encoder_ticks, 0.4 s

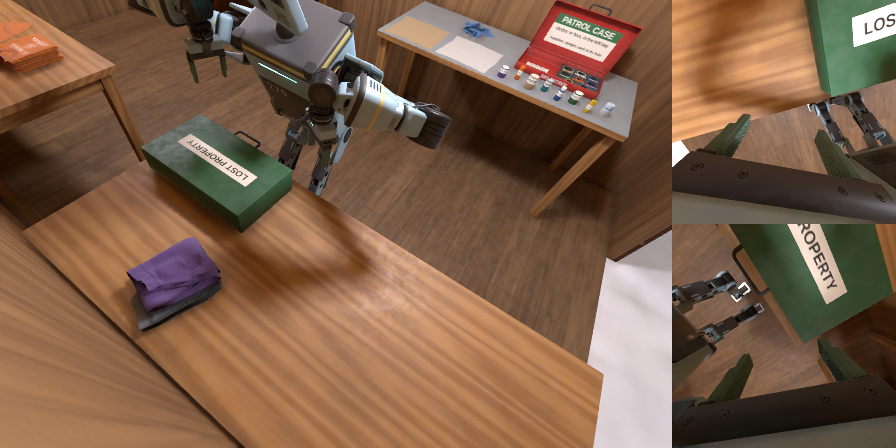R joints 140 54 -77 140 123 -98 20, 287 -203 290, 2 1 -100, 94 -34 2, 90. L joints 149 71 -94 128 -65 104 30, 350 313 290, 0 0 -100, -51 -86 0, 90. Torso joints 408. Base. Camera 959 709 941, -53 -25 -81, -56 82 11
3646,2667,1171,3646,3445,928,2277,90,3744,2852,975,3510,1312,3229,2387,90,408,0,0,2048

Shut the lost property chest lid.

done
